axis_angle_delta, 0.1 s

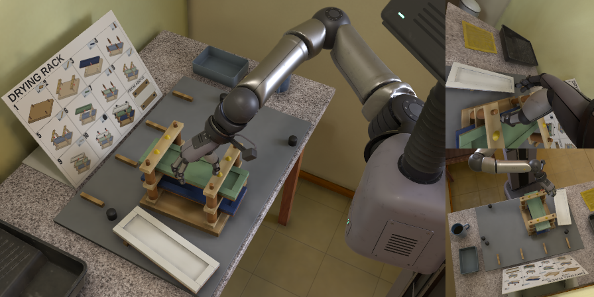R 449 -48 223, -3 -2 -100, 86 51 -3, 61, tips 13 3 104, 20 76 105, 5 76 106, -8 34 55. Base. Camera 208 558 1055, 19 -63 -75, -95 -31 1

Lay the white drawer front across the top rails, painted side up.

position: 1.2 2.7 -0.6; rotation: -0.01 0.04 1.00 12.5; gripper: 6.0; thumb: 0.0 0.0 0.0; index: 0.0 0.0 0.0; middle: 0.0 0.0 0.0; ring: 0.0 0.0 0.0
base: 0.0 0.0 0.0
